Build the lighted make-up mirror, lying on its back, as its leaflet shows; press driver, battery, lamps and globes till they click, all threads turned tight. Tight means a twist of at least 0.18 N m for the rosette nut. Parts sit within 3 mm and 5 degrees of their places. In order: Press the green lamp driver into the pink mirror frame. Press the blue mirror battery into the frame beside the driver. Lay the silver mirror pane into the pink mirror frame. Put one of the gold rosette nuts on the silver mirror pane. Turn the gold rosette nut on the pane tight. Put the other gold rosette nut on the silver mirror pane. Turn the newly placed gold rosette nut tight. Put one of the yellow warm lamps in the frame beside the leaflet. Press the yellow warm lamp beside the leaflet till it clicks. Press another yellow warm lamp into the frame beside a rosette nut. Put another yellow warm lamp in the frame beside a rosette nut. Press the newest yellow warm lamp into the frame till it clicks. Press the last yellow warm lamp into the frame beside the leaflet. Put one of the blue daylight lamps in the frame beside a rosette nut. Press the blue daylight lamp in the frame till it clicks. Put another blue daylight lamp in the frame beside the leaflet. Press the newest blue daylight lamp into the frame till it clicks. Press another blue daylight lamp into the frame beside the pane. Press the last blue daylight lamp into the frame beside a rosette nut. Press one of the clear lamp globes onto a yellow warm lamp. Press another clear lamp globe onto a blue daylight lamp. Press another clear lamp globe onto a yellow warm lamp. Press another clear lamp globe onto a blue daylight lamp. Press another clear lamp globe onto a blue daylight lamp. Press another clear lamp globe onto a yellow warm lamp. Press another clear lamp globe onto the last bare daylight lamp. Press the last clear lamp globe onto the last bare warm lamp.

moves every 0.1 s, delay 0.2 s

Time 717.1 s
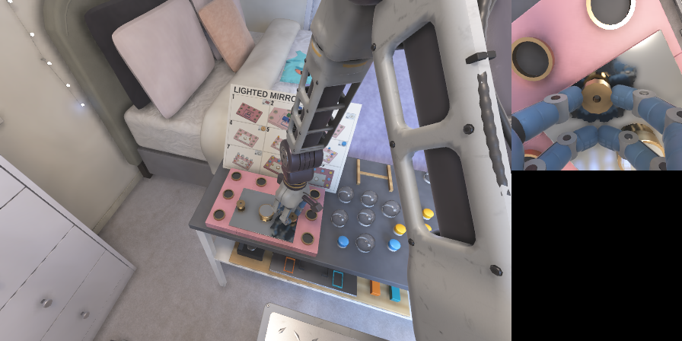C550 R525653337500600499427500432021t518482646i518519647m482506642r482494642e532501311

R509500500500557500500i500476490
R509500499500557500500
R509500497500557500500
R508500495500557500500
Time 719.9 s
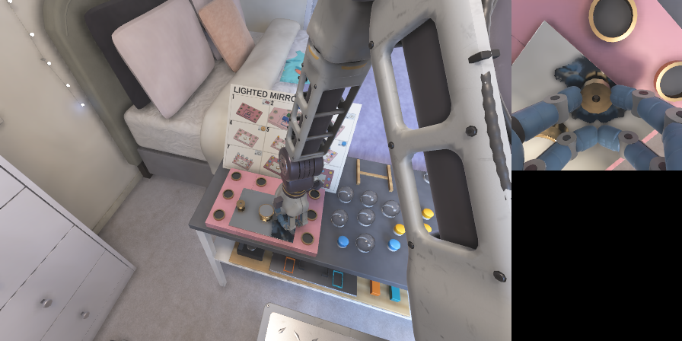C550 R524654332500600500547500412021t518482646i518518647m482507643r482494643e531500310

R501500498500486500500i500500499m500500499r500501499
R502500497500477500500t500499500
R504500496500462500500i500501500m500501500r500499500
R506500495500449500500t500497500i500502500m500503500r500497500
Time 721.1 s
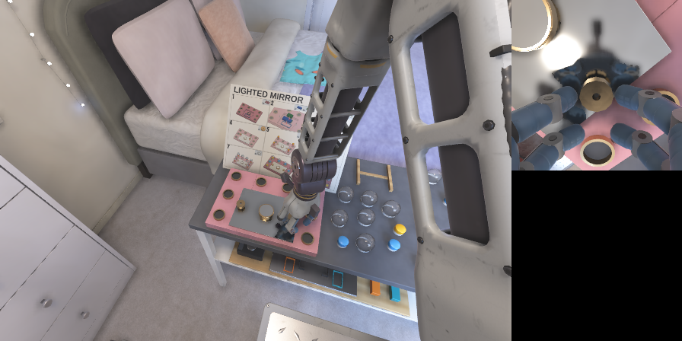C550 R531653330500600500576500565031t518477646i518523647m482520646r482480646e535499310

R503500508500442500500
R501500509500442500500
R499500509500442500500
R497500509500442500500
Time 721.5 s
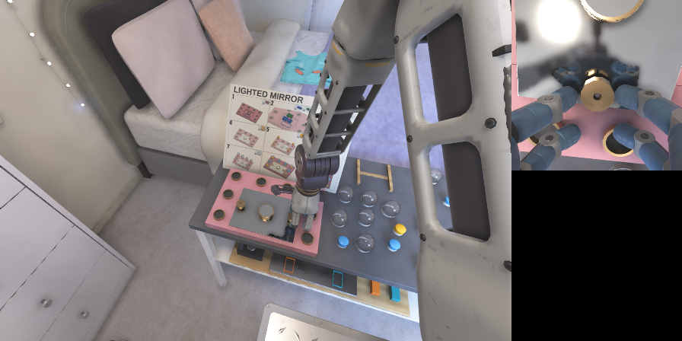C550 R532653333500600500500500600031t518477647i518523647m482522646r482477646e537500311

R495500508500442500500
R494500507500442500500
R493500505500441500500
R491500503500441500500
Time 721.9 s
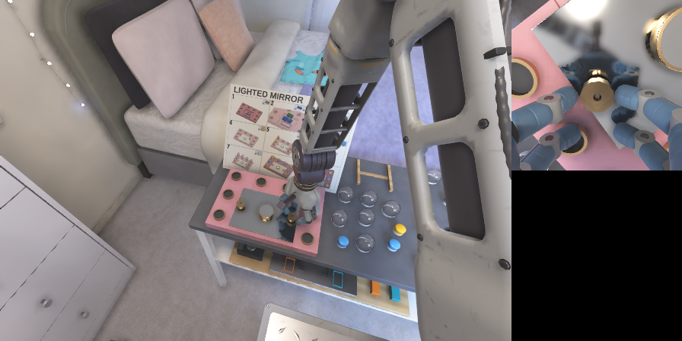C550 R531654337500600500424500565031t518477647i518523647m482522646r482477646e537500312

R490500502500442500500
R491500500500442500500
R491500498500442500500
R492500495500442500500
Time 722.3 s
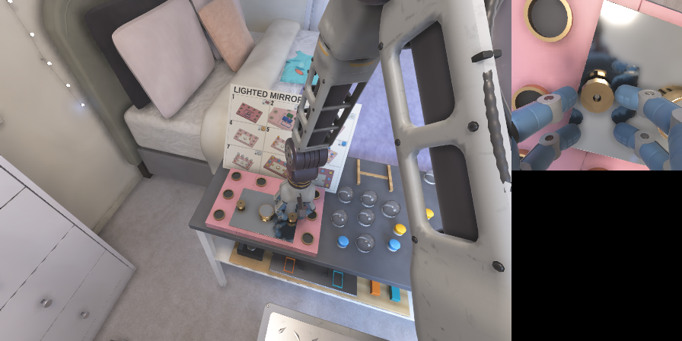C550 R527654338500600500401500484031t518477647i518523647m482522646r482477646e534501312

R493500494500442500500
R495500493500442500500
R496500492500442500500
R498500491500446500500
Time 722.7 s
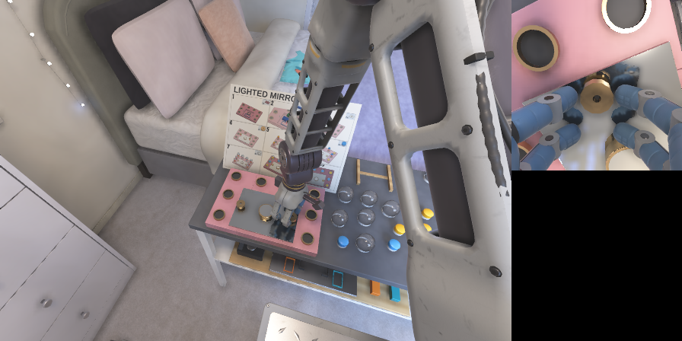C550 R524654336500600500448500414031t518477647i518523647m482522646r482477646e532501311

R499500494500466500500
hold
hold
R500500500500500500500
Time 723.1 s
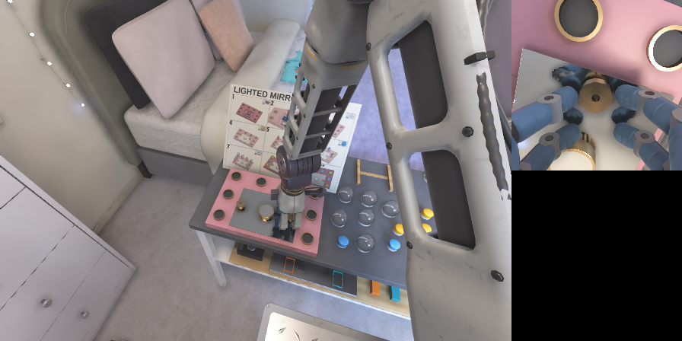C550 R523654333500600500508500400031t518477647i518523647m482522646r482477646e530500310

Rt500502500i500498500m500499500r500501500
R500500501500503500500t500505500i500495500m500496500r500504500
R500500502500507500500i500495500r500508500
R500500502500509500500t500502500i500495500m500496500r500504500
R500500501500508500500t500499500i500500499m500496501r500504501
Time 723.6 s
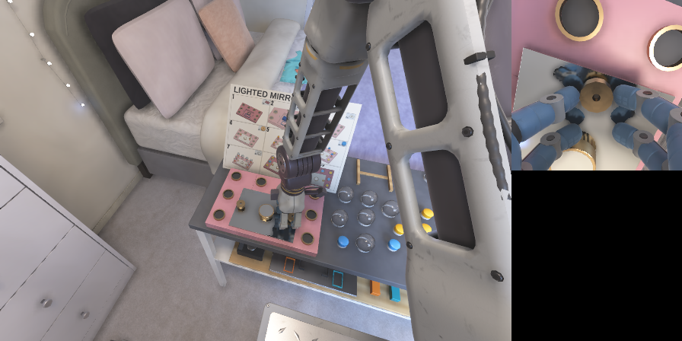C550 R523654334500600500506500400026t518479647i518521647m482520646r482479646e530500310

R500500501500508500500i500500499m500496500r500504500
R501500502500510501500t500501499i500498499m500498500r500501500
R501500503500516501500t500508498i500489497m500493497r500507497
R501500504500525500500t500514495i500480493m500485493r500515493
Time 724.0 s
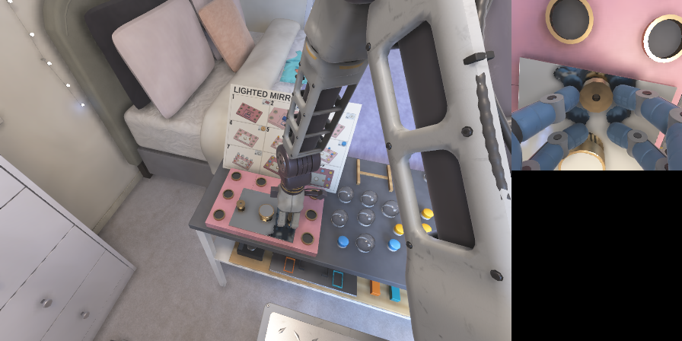C550 R523654334501600500495500400027t518479647i518521647m482517647r482484647e530500310

R502500506500538500500t500517494i500475490m500480490r500520490
R504500507500550500500m500485493r500515493
R506500506500555500500i500475490
R507500505500556500500
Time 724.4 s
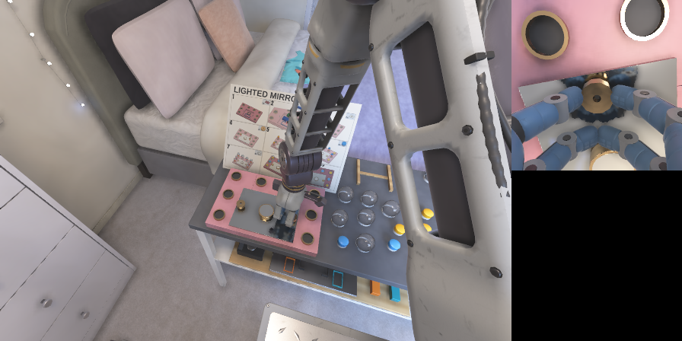C550 R524654336500600500449500414020t518483646i518519646m482506642r482495642e531501311

R508500504500557500500
R509500502500557500500
R509500500500556500500
R509500499500556500500
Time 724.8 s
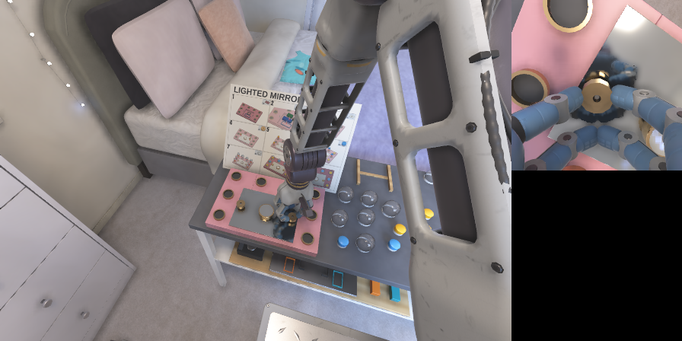C550 R526654338500600500405500470020t518482646i518519646m482506642r482495642e534501312

R509500497500557500500
R508500495500557500500
R507500493500557500500
R505500492500556500500
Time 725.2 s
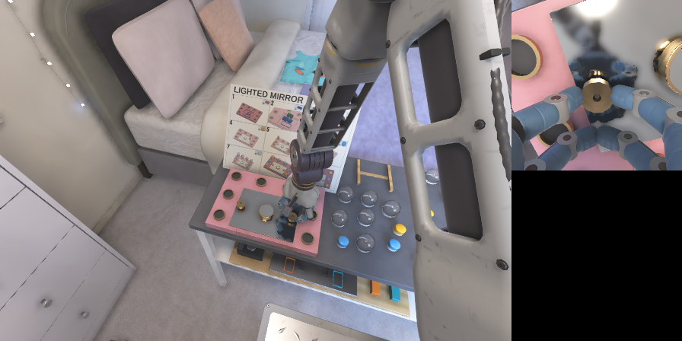C550 R530654337500600500420500560020t518483646i518519646m482506642r482495642e536501312

R503500491500556500500
R502500491500557500500
R500500491500557500500
R498500491500556500500
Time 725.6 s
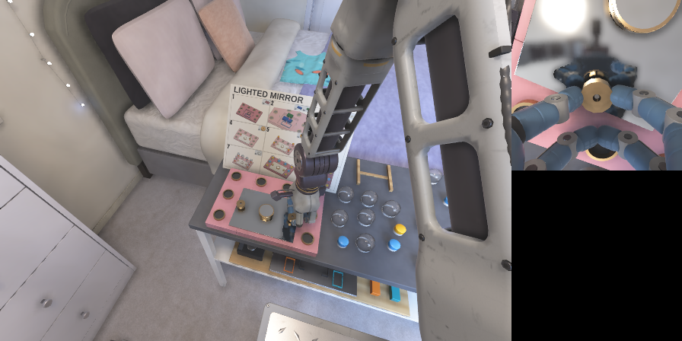C550 R532654334500600500492500600020t518482646i518519646m482506642r482495642e537500311

R496500492500556500500
R494500492500557500500
R493500494500557500500
R492500496500557500500
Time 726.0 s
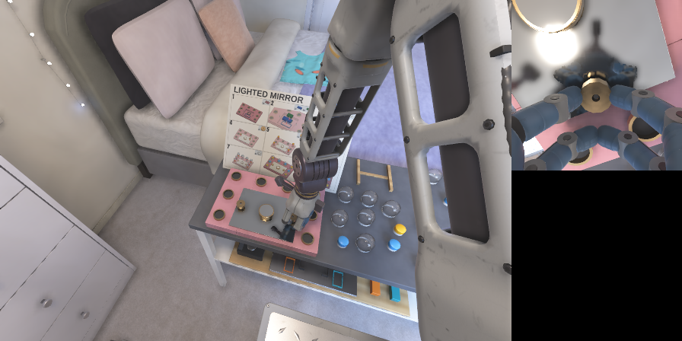C550 R531654331500600500569500572020t518482647i518518646m482506642r482495642e536499311

R491500497500557500500
R491500499500557500500
R491500501500556501500
R492500503500556501500
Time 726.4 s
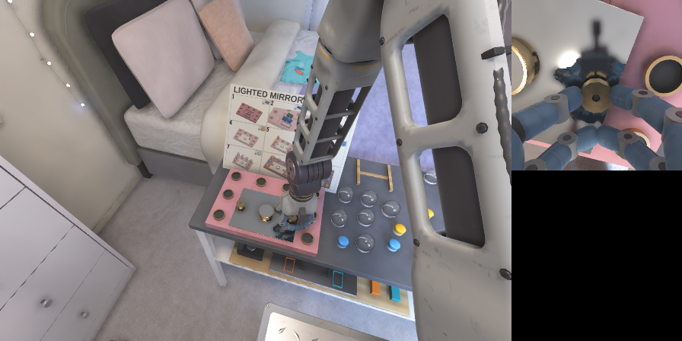C550 R528654329500600500600500507020t518482646i518518647m482506642r482495642e533499310

R493500505500557500500
R494500506500553500500
R496500504500533500500
R499500502500512500500
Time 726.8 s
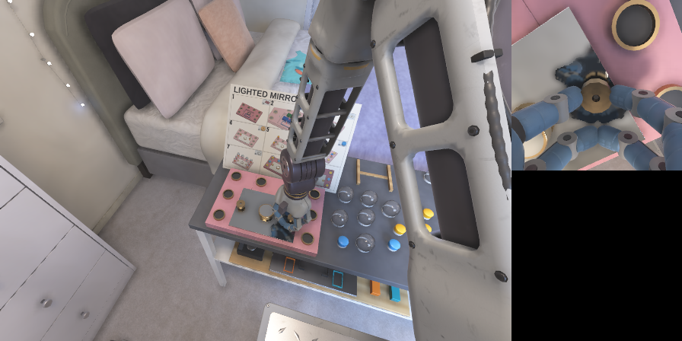C550 R524654330500600500571500430020t518482647i518518647m482506642r482495642e531500310

hold
R500500500500500500500
hold
Rt500513495i500482493m500491496r500509496
R500500500500497500500t500504499i500494498m500497499r500503499
R500500499500492500500t500499500i500501500m500501500r500499500
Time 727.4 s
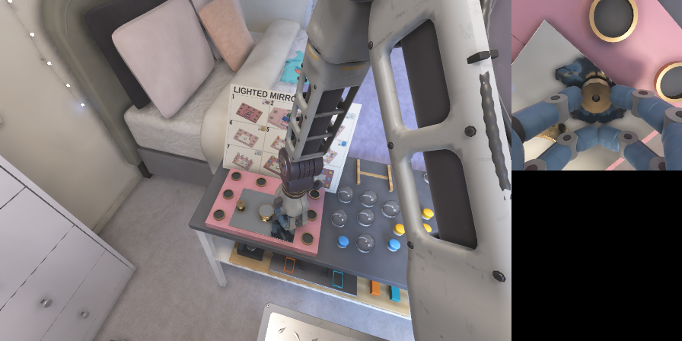C550 R524654332500600500548500412020t518482647i518518647m482506642r482495642e531500310

R501500498500485500500
R502500497500477500500t500499500
R504500495500462500500t500499500i500500499m500501500r500499500
R506500495500449500500t500497500i500502500m500503500r500497500
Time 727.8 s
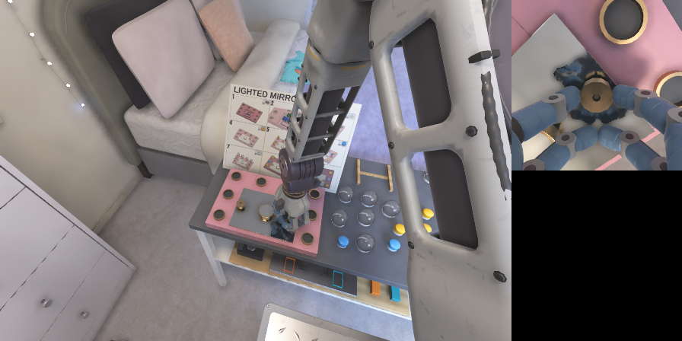C550 R524654331500600500562500421025t518480647i518520647m482508643r482493643e531500310

R508500496500443500500t500496499i500503499m500509501r500491501
R509500497500442500500i500503500m500511503r500488503
R509500499500442500500t500499500i500501500m500510503r500489503
R509500501500442500500t500501500m500507502r500492502
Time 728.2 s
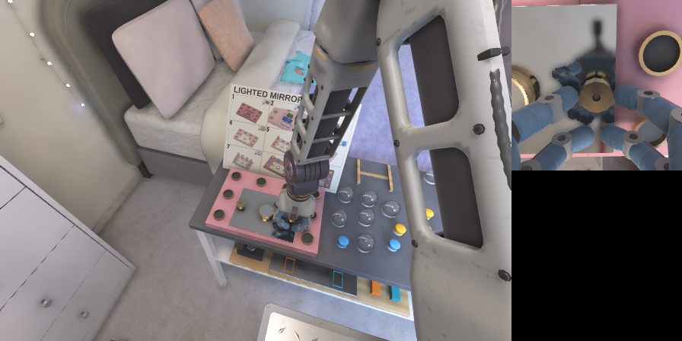C550 R526654329500600500596500474029t518477647i518522647m482511643r482490643e532499310

R509500503500442500500m500504501r500495501
R508500505500441500500t500501500m500503501
R507501507500441500500
R505500508500442500500
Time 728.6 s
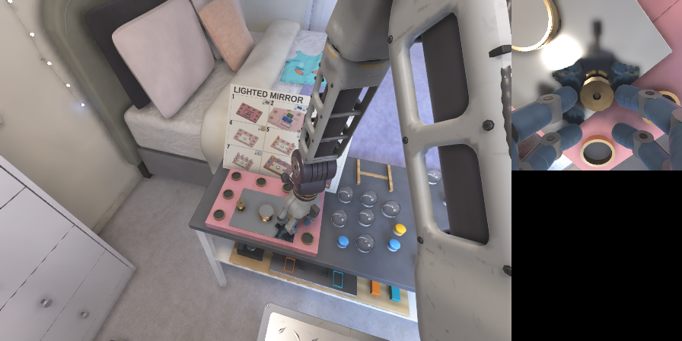C550 R530654330500600500576500565031t518477646i518523647m482521646r482478646e535499310

R503500509500442500500
R501500509500442500500
R499500509500442500500
R497500509500442500500
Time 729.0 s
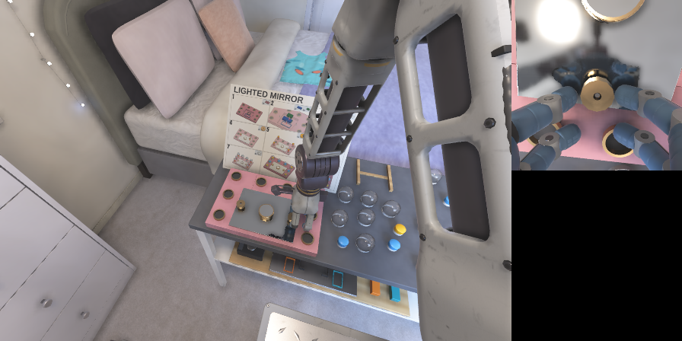C550 R532654333500600500500500600030t518477646i518523647m482522646r482477646e537500311

R495500508500441500500
R493500507501441500500
R492500505501442500500
R491500503500442500500
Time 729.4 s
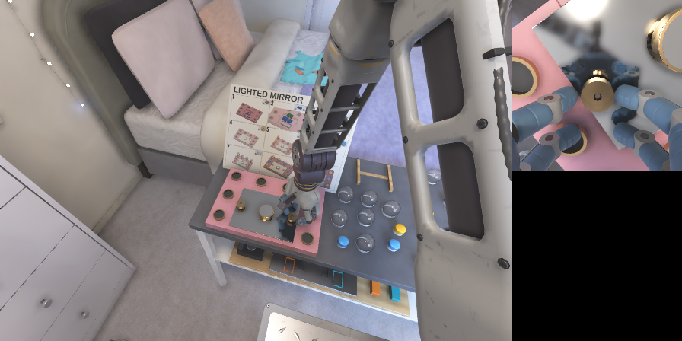C550 R531654337500600500423500564030t518477646i518523647m482522646r482477646e537501312

R491500501500442499500
R491500500500442500500
R491500498500442500500
R492500496500442500500
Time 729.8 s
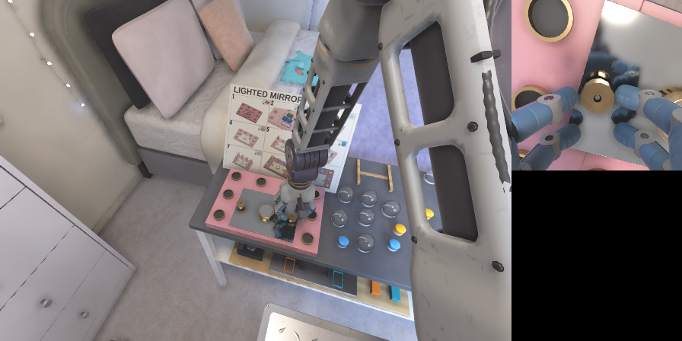C550 R527654338500600500401500483030t518477646i518523647m482522646r482477646e534501312

R493500494500442500500
R495500493500442500500
R496500491500442500500
R498500491500446500500
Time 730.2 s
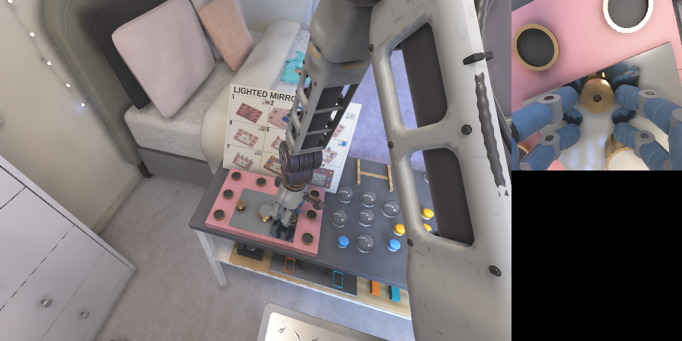C550 R524654336500600500449500414030t518477646i518523647m482522646r482477646e532501311

R499500495500466500500
R500500499500488500500
R500500500500498500500
hold
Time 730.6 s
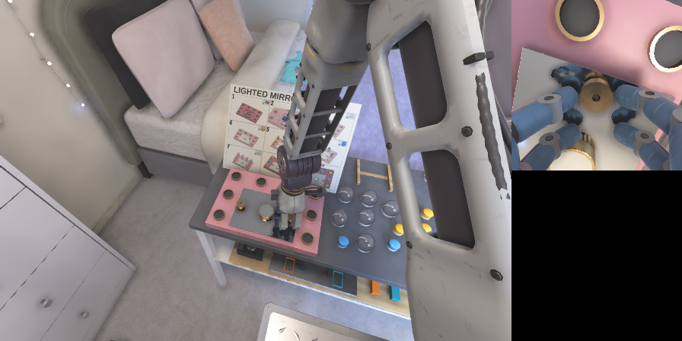C550 R523654333500600500509500400030t518477646i518523647m482522646r482477646e530500310

R500500500500501500500t500501500i500498500m500499500
R500500501500504500500t500505500i500495500m500495500r500504500
R500500501500507500500r500507500
R500500501500508500500t500504500i500499500m500495500r500504500
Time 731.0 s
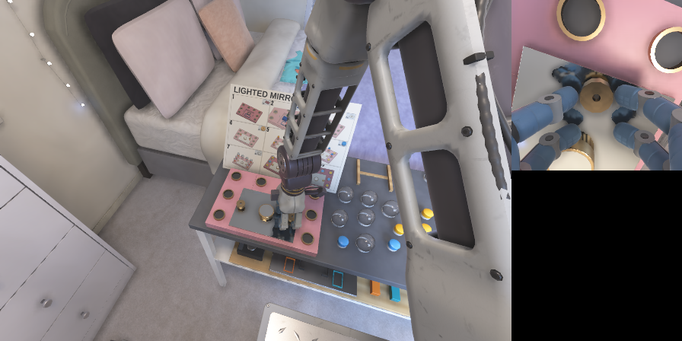C550 R523654333500600500509500400029t518478646i518522647m482522646r482477646e530500310

R500500501500508500500t500499500m500495500r500504501
R500500501500508500500m500496500r500504501
R500500501500509500500t500501500i500499500m500499500r500501500
R501500503500516500500t500508498i500490497m500493497r500507497
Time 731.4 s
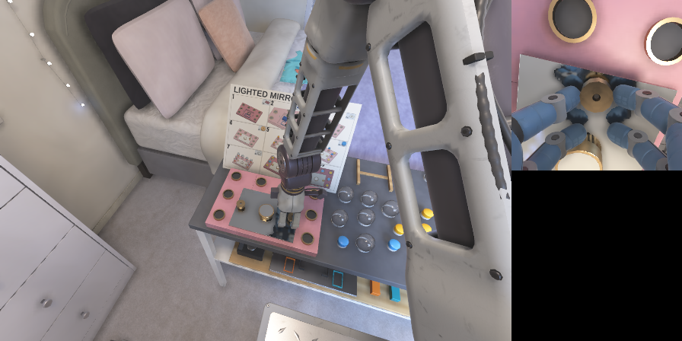C550 R523654334500600500497500400026t518479647i518521647m482516647r482483647e530500310

R501500504500525500500t500515495i500481493m500484493r500515493
R502500506500539500500t500517493i500476490m500479490r500520490
R504500507500550500500m500485493r500515493
R506500507500556500500t500517493i500476490m500488494r500512494
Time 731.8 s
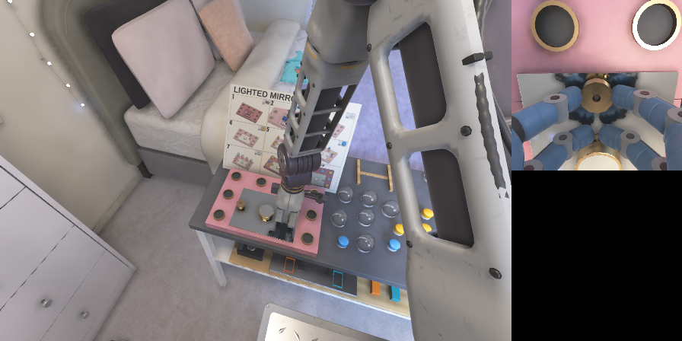C550 R523654335500600500467500406021t518482646i518519646m482506643r482493643e531501311

R507499505500557500500t500516494
R509499504500557500500
R509500502500557500500
R509500500500557500500
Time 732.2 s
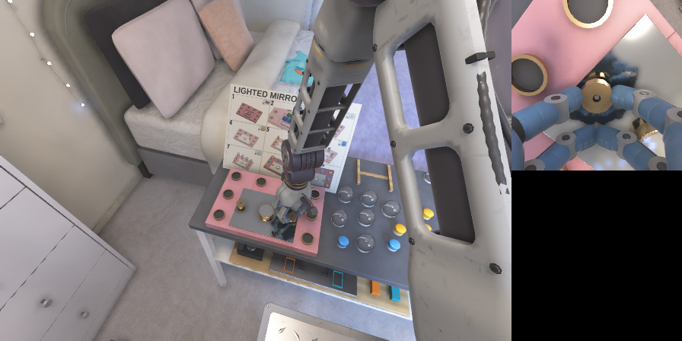C550 R525654338500600500413500450020t518482646i518519646m482505642r482494642e533501312

R509500498500557500500
R509500496500557500500
R508500495500557500500
R506500493500557500500
